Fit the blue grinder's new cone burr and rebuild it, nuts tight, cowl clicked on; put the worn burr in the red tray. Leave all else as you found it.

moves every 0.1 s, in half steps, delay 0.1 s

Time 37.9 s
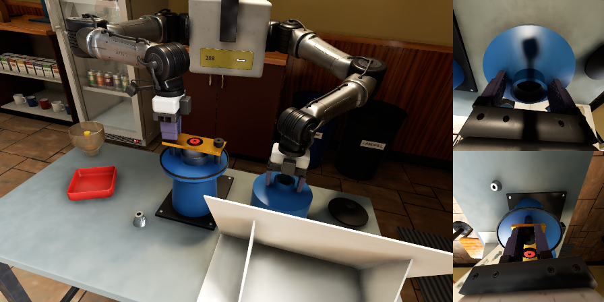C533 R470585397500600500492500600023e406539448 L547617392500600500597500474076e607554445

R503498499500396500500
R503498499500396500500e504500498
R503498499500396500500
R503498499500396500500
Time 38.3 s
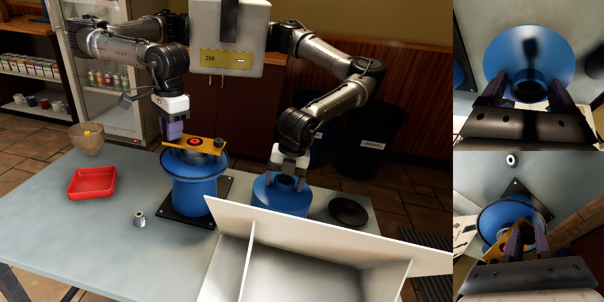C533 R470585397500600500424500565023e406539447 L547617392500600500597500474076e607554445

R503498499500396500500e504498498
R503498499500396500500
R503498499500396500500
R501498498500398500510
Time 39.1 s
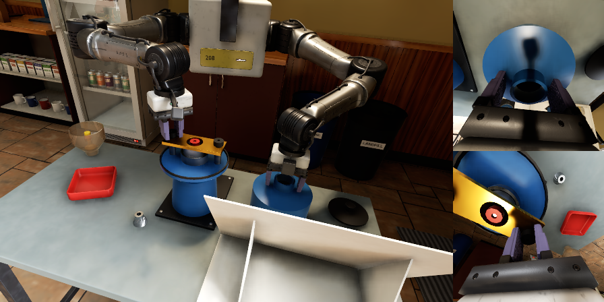C533 R471585396500600500415500447032e407540447 L548617392500600500597500474076e607554445

R500500500500498500500
hold
hold
hold
R500500500500528500500
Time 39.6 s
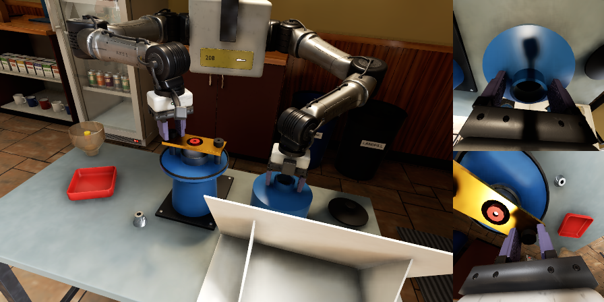C533 R471585396500600500416500446032e407540447 L548617392500600500597500474076e607554445

R500500500500558500500
R499500502500586500500e500496500
R500500500500602500500
R500500500500610500500
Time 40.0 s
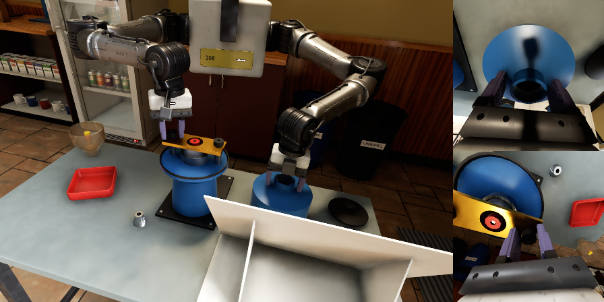C533 R471585396500600500400500491032e407539447 L548617392500600500597500474076e607554445

R502500501500612500500e500498500
R500500500500612500500
R500500500500610500500e500496500
R500502500500612500500
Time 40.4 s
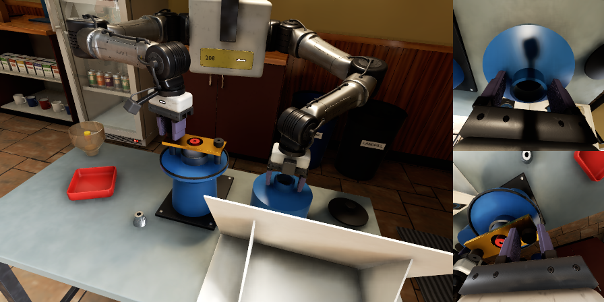C533 R471584396500600500426500568032e407539447 L548617392500600500597500474076e607554445

R500500500500612500500e499492502
R500500500500612500500
R500498500500612500500
R500498500500610500500
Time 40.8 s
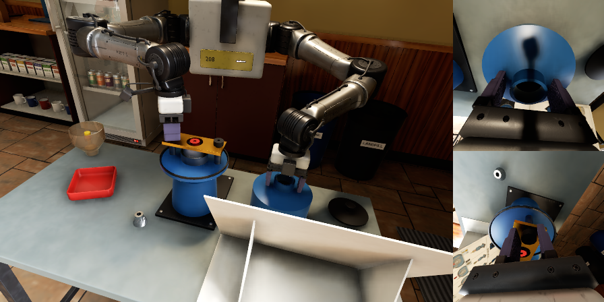C533 R471585397500600500501500600032e407538447 L548617392500600500597500474076e607554445

R500502500500610500500e500496500
R500500500500612500500
R500500500500612500500
R500500500500612500500e500498500
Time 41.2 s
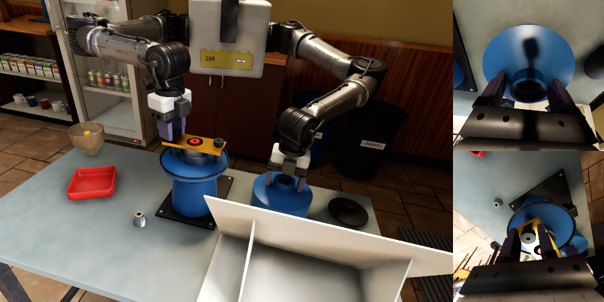C533 R471585396500600500574500567032e407538447 L548617392500600500597500474076e607554445

R500500500500612500500
R500500500500612500500e499492502
R500502500500612500500
R500498500498610499500
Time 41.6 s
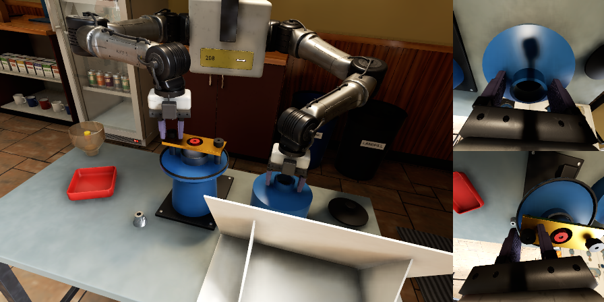C533 R471585396500600500599500490032e407537447 L548617392500600500597500474076e607554445

R500498500498610499500
R500500500500612500500e500496500
R500500500500612500500
R500500500500612500500e499490502
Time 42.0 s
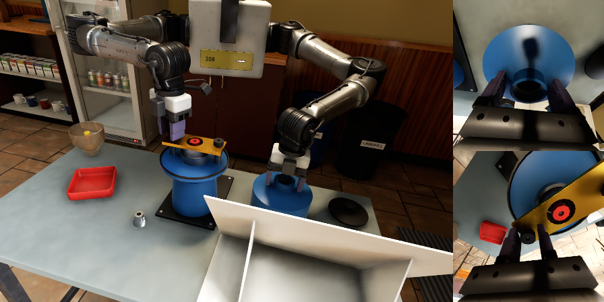C533 R471584396499600500560500420032e407537447 L548617392500600500597500474076e607554445

R500502500501610498482
R500500500500594500500
R500500500500572500500
R500500500500540500500
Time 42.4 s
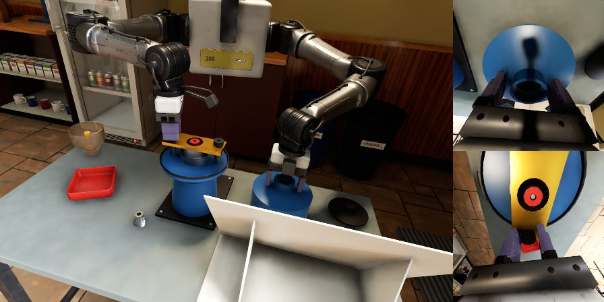C533 R471585396499600500490500401032e407536447 L547617392500600500597500474076e607554445

R500500500500508500500
R500500500500474500500
R501500498500444500500e499494502
R501500498500416500500
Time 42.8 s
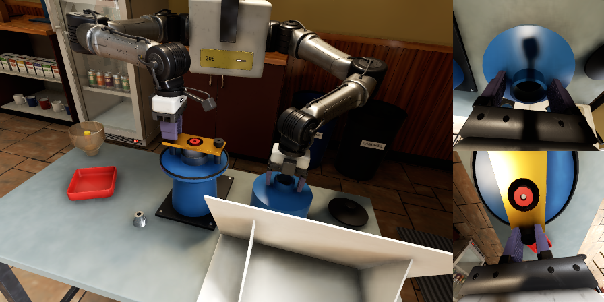C533 R471585397500600500492500400023e407536447 L548617392500600500597500474076e607554445

R501500498500396500500
R499500497500388500500
R499500497500388500500e496502502
R499500497500388500500
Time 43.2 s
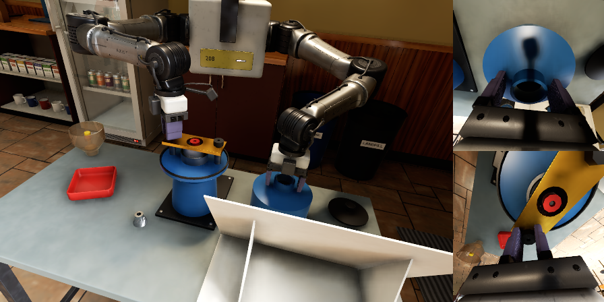C533 R471585397500600500563500422023e407537447 L548617392500600500597500474076e607554445

R499500497500388500500
R501500498500388500500e500502500
R502498497500386500500
R502498497500386500500
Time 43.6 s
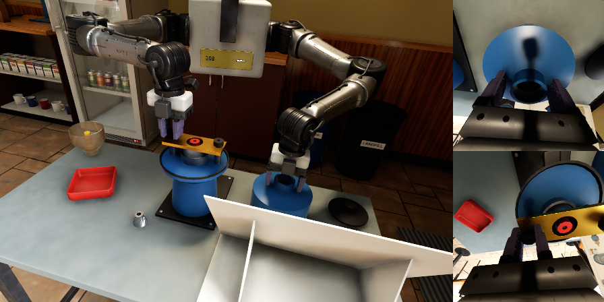C533 R470585397500600500600500494023e407537447 L547617392500600500597500474076e607554445

R502498497500388500500e500504500
R502498497500388500500
R502498497500386500500e499496502
R502498497501388498500
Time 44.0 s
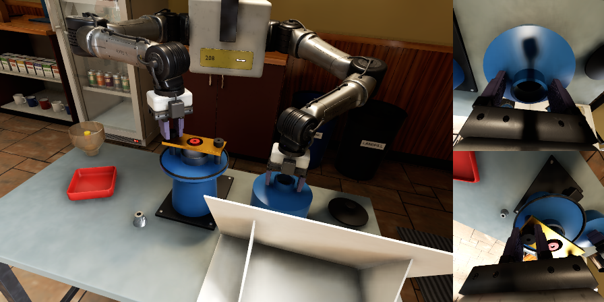C533 R470585397500600500572500570023e407538448 L547617392500600500597500474076e607554445

R504498498501388498500
R504498498500388500500
R503498499500388500500e500498500
R503498499500386500500
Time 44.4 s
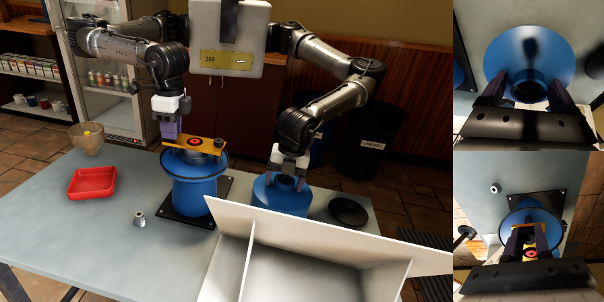C533 R470585397500600500497500600023e407539447 L547617392500600500597500474076e607554445

R503498499501386498500
R503498499501386498500e504502498
R503498499500388500500
R503498499500390500500
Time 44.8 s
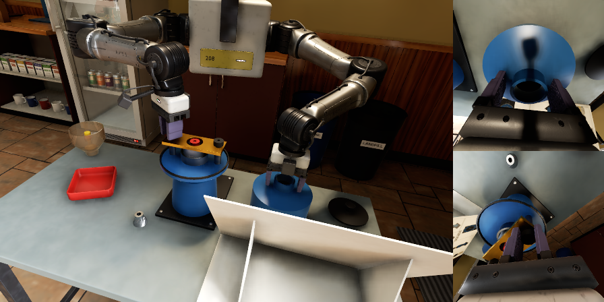C533 R470584396500600500424500565023e407539447 L547617392500600500597500474076e607554445

R503498499500388500500e504498498
R503498499500388500500
R502498501500392500510
R502498501500406500509
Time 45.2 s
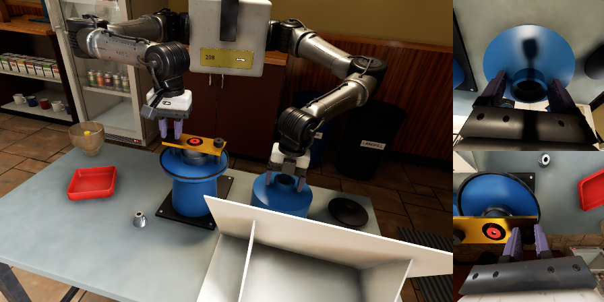C533 R470584396500600500401500487023e407540447 L547617392500600500597500474076e607553445

R500498500500428500500
R500498500500458500500 L500500500
hold
hold
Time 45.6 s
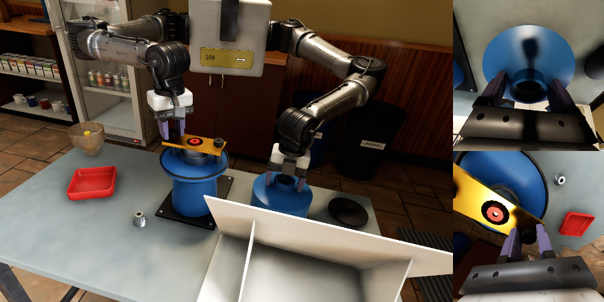C533 R471584396500600500416500446032e407540447 L548617392500600500597500474076e607554445

R500502500
hold
hold
hold
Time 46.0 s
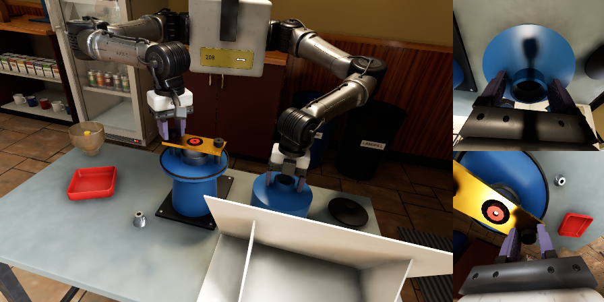C533 R471584396500600500416500446032e407540447 L548617392500600500597500474076e607554445

R500500500500528500500
R500500500500558500500
R500500500500584500500
R500500500500602500500e499496502
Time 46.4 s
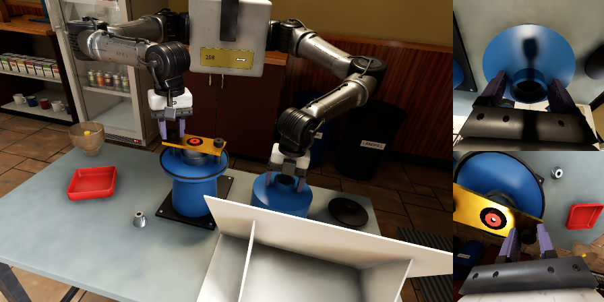C533 R471584396500600500402500481032e407541447 L547617392500600500597500474076e607554445

R500500500500610500500
R500498500500612500500
R500500500500612500500
R500500500500612500500e500498500
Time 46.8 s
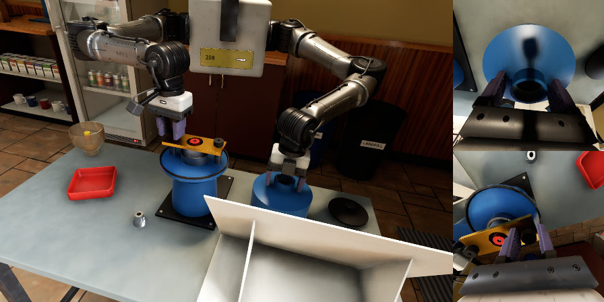C533 R471584396500600500420500559032e407541447 L547617392500600500597500474076e607554445

R500500500500612500500
R500500500500612500500
R500502500500610500500e500498500 Le502500501
R500498500500612500500
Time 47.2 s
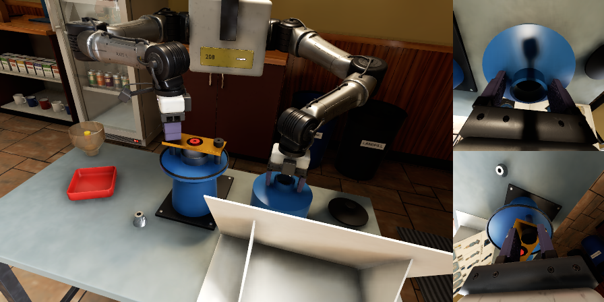C533 R471585396500600500490500599032e407541447 L547617392500600500597500474076e607553445

R500498500500612500500
R500500500500612500500e500500500
R500500500500612500500
R500500500500612500500e500496500 Le502500501
